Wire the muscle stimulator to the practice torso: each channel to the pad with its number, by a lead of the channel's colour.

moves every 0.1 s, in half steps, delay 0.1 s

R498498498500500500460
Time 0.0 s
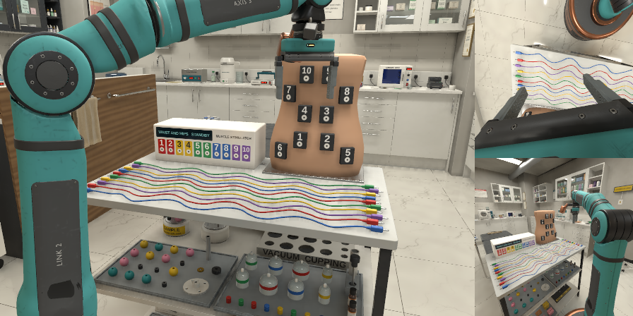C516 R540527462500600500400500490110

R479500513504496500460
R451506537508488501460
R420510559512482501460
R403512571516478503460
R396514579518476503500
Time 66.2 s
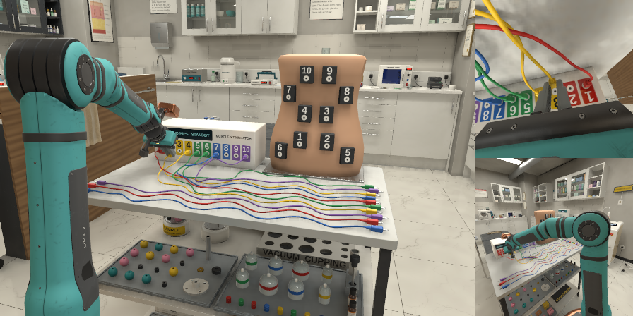C516 R439593582522570568405500531012

R516494527
R510496525
R507498521
R507496521
R507494521
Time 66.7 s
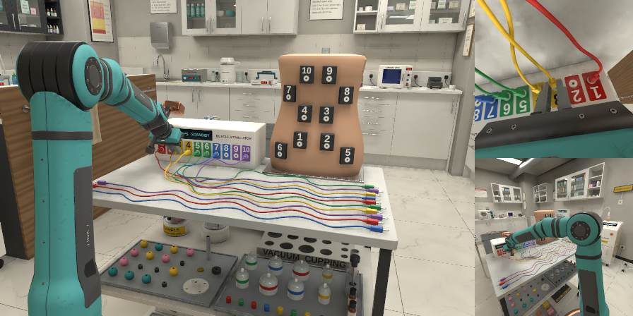C516 R443592589522571567405500531012

R508496525
R508496525
R506496522
hold
hold
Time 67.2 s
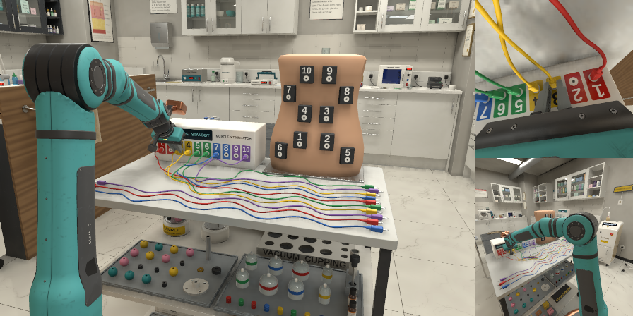C516 R444592592521572566405500531012

R502496506506500498500
R500496500
R500496498
R500496498502500500512
hold
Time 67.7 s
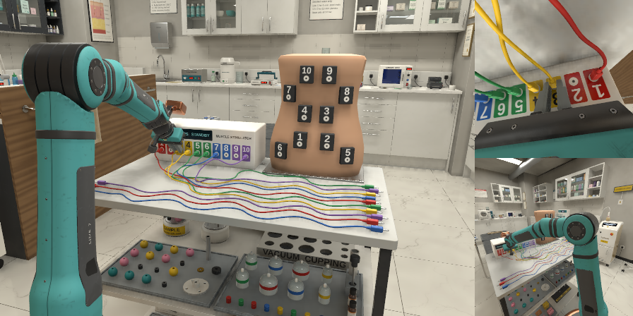C516 R444592592522571567405500531012

hold
hold
hold
R500496500
R498494496
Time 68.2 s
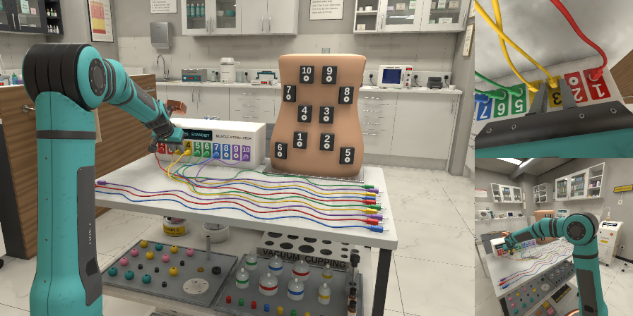C516 R444592592522571567405500531024

R495474486
R490452471
R479430452502492500500
R468424440500484500500
R458444435500472500500
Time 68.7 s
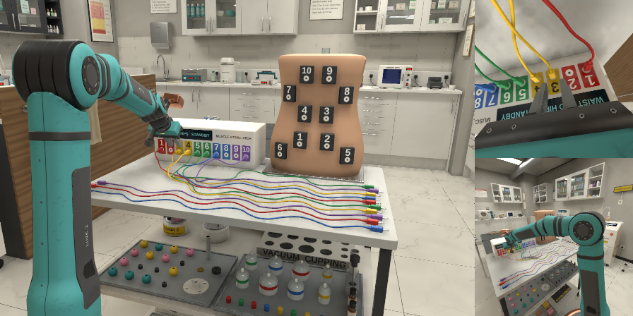C516 R442584587520570568404500528024

R452474441500462500500
R450498446500456500500
R447504448500454500500
R448506446500454500500
R448506444500454502500
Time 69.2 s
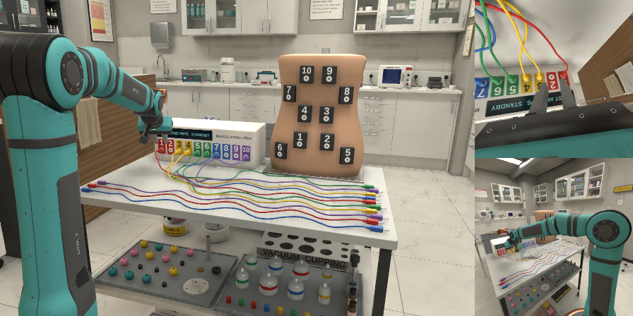C516 R430579573499570571400501498024

R450506444500454502500
R450508446500452502500
R450510444500452502500
R450512444500454502500
R450512442500454500500
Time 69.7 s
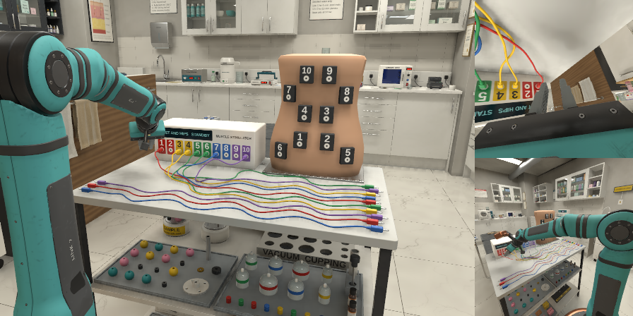C516 R419582561473570566408500462024

R450514442498454500500
R452518443498454500500
R452518443498454502500
R452520441498454502500
R452520439498454502500
